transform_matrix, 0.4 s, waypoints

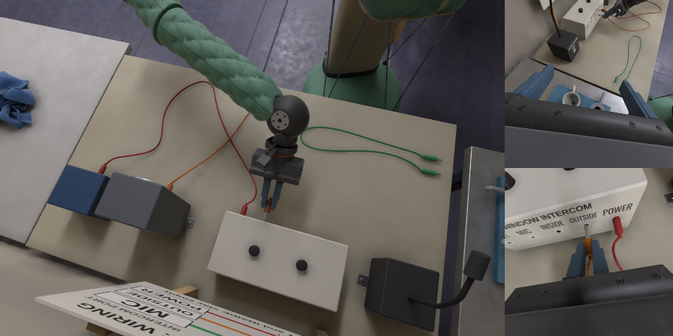R 715 -509 874, 70 -26 -67, -35 -94 0, 12. L 779 39 1097, 6 -82 -56, -98 6 -20, 110. Camera 849 -512 1529, -32 -4 -95, 7 99 -7
right matrix: 0.629 -0.348 0.695 0.715 -0.235 -0.937 -0.256 -0.509 0.741 -0.003 -0.671 0.874; gripper: 0.012
left matrix: -0.200 -0.978 0.062 0.779 -0.565 0.063 -0.823 0.039 0.801 -0.200 -0.565 1.097; gripper: 0.110

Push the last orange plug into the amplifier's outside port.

right matrix: 0.621 -0.350 0.702 0.724 -0.232 -0.937 -0.262 -0.513 0.749 0.000 -0.663 0.874; gripper: 0.000
left matrix: -0.201 -0.978 0.062 0.779 -0.564 0.063 -0.824 0.039 0.801 -0.200 -0.564 1.097
